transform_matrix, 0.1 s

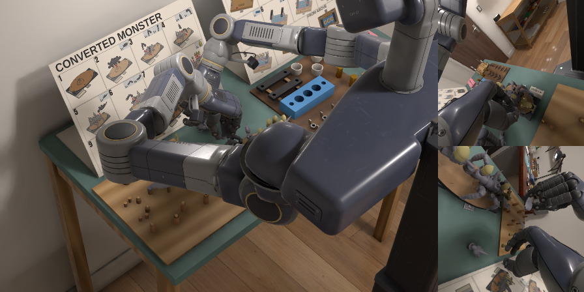R 595 -24 70, 36 40 -84, -79 61 -4, 12, tips 15 33 124, 24 61 125, 6 60 125, -10 40 66, -21 40 59. L 459 -17 119, 4 -1 -100, 48 88 1, 2, tips 16 -34 124, 16 -58 126, 6 -45 63, -10 -43 56, -22 -41 51. Base. Camera -402 787 1345, 50 -46 -73, -66 -75 1
right matrix: -0.502 -0.788 0.356 0.595 -0.679 0.615 0.401 -0.024 -0.535 -0.041 -0.844 0.070; gripper: 0.012; thumb: 0.015 0.033 0.124; index: 0.024 0.061 0.125; middle: 0.006 0.060 0.125; ring: -0.010 0.040 0.066; little: -0.021 0.040 0.059
left matrix: -0.875 0.482 0.040 0.459 0.482 0.876 -0.010 -0.017 -0.040 0.010 -0.999 0.119; gripper: 0.002; thumb: 0.016 -0.034 0.124; index: 0.016 -0.058 0.126; middle: 0.006 -0.045 0.063; ring: -0.010 -0.043 0.056; little: -0.022 -0.041 0.051
base: 0.000 0.000 0.000

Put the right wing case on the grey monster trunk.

right matrix: -0.502 -0.788 0.357 0.595 -0.679 0.614 0.401 -0.024 -0.536 -0.041 -0.843 0.070; little: -0.021 0.040 0.060
left matrix: -0.891 0.452 0.049 0.449 0.451 0.892 -0.029 -0.068 -0.057 -0.004 -0.998 0.118; gripper: 0.000; thumb: 0.017 -0.044 0.121; index: 0.018 -0.047 0.122; little: -0.021 -0.041 0.052
